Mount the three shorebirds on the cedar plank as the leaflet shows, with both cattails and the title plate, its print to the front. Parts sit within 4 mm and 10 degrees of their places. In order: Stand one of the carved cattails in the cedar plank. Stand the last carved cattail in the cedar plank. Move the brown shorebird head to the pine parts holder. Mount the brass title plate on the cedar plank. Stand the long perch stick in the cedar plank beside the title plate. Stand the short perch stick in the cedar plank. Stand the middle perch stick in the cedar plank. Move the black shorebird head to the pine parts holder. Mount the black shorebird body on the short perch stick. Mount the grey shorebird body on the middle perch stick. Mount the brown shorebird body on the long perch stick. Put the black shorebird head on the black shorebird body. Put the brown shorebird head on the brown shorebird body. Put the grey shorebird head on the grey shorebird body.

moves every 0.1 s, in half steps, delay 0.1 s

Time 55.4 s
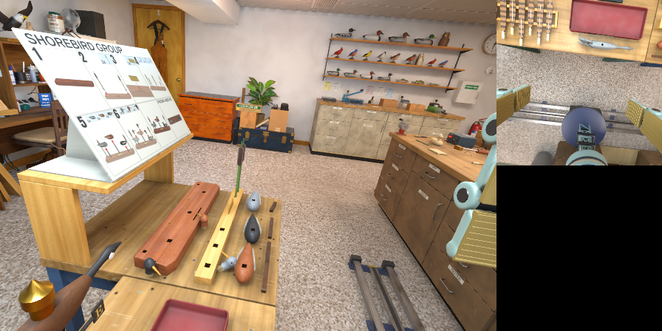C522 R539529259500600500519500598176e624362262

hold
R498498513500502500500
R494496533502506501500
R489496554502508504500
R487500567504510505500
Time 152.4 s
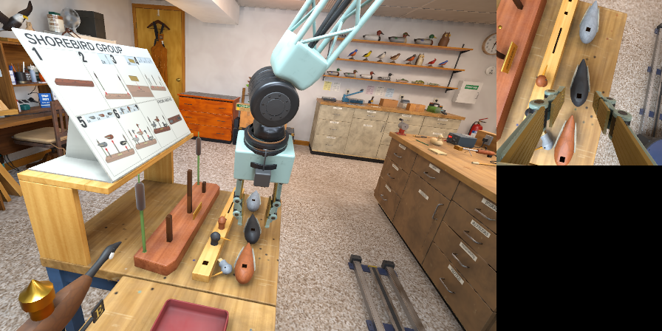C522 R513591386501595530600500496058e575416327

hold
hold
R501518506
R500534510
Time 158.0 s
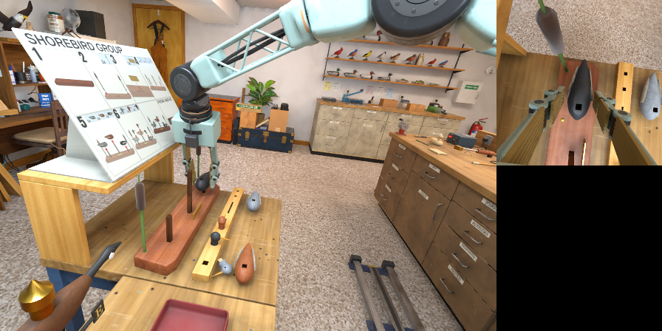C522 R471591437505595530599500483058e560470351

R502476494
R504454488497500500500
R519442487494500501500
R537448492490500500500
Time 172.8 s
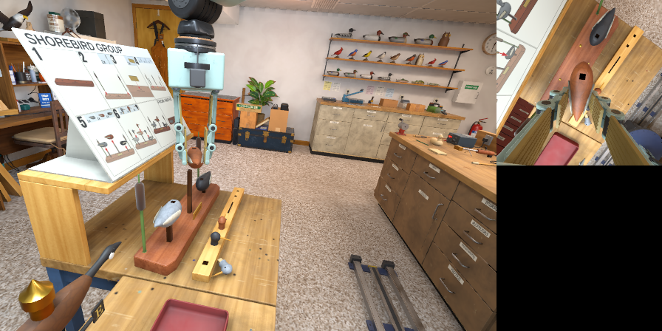C522 R470554398501600499599499514042e567439340

R470510525502546504500
R478516517503536502500
R489518509502526501500
R495512504502514501500
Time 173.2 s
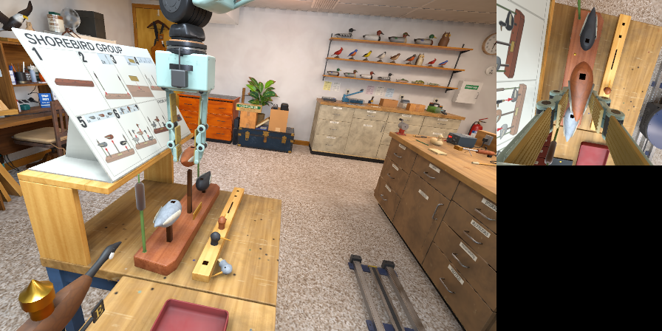C522 R465557402501600500599499485042e564447343

hold
hold
R501508498500500503500
R500516497502502504500
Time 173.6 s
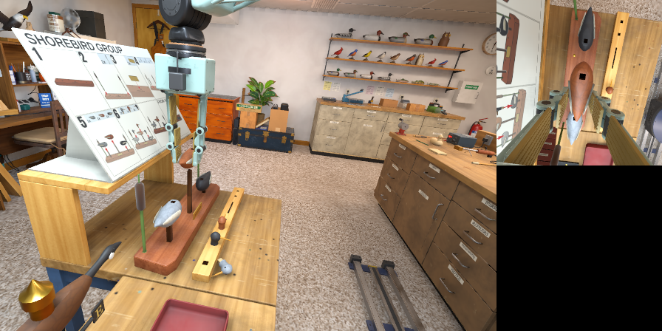C522 R465558402500600500599500483042e564447342

R500516500
R500512500
R500510500
R498510499
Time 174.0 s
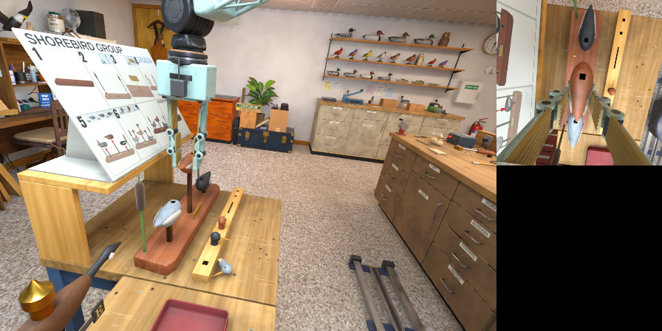C522 R465561402498600501598502482042e565446342

hold
hold
hold
hold
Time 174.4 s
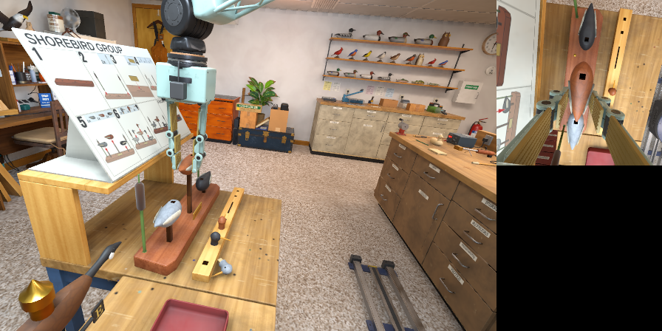C522 R465562402498600501598502482042e564446342

R500506500
R500512500
R500516500
R501512498
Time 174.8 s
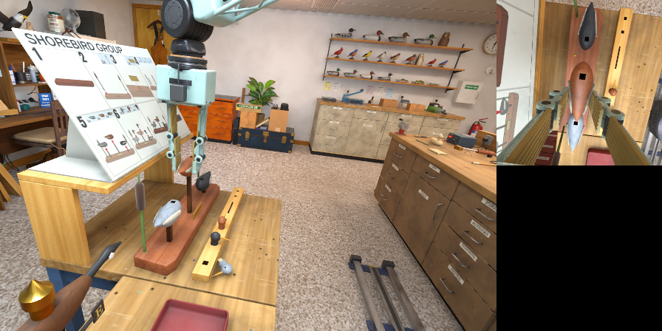C522 R465563402498600501598502482042e564447342

R500506500
R500502500502500501513
hold
hold
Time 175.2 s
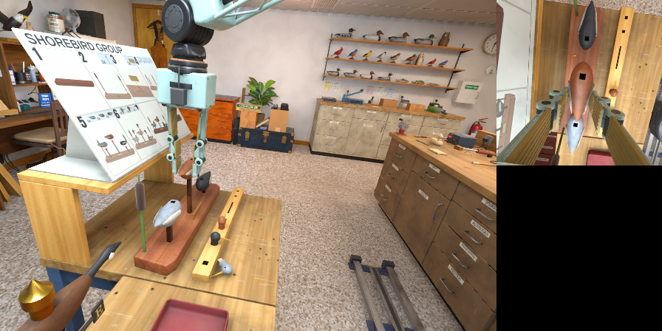C522 R465565402498600502598502482046e564447342

hold
R500496500
R501478498500496500500
R505460496500488500500
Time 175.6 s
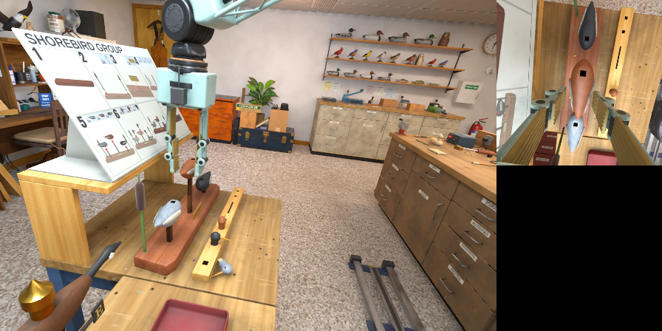C522 R465563402498600502599502483055e564446342

R512456489502478501500
R521468481504468501500
R531484470506460502500
R538494463506456502495
